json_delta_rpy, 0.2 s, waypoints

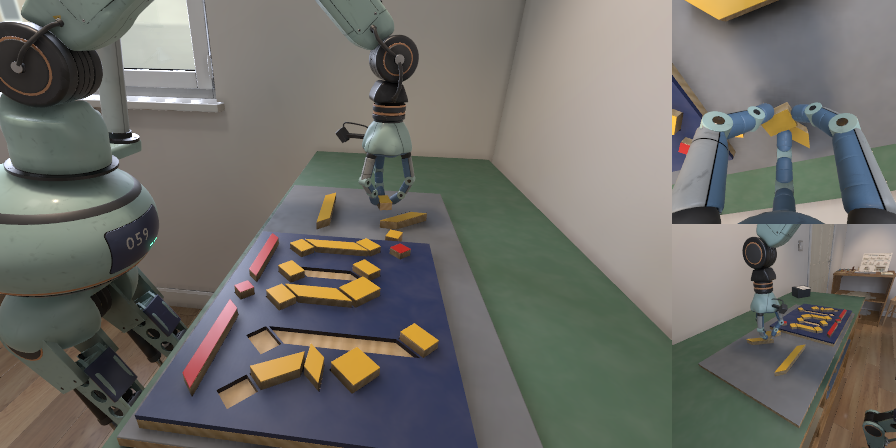R 530 118 70, 1 2 -100, 71 71 2, 24, tips 0 -21 146, 15 9 147, -18 11 146. Base. Camera 514 -565 324, -10 90 -43, 99 12 2

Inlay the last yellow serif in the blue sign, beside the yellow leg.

{"arm": {"position": {"x": -18.6, "y": -54.5, "z": -0.2}, "rotation": {"roll": 0.5, "pitch": -0.3, "yaw": 4.5}, "grip": 0.06, "thumb": {"thumb_x": 0.0, "thumb_y": 4.1, "thumb_z": -1.6}, "index": {"index_x": -1.7, "index_y": -1.1, "index_z": -0.6}, "middle": {"middle_x": 3.0, "middle_y": -5.0, "middle_z": -2.0}}, "base": {"forward": 0.0, "left": 0.1, "turn_left": 0.0}}
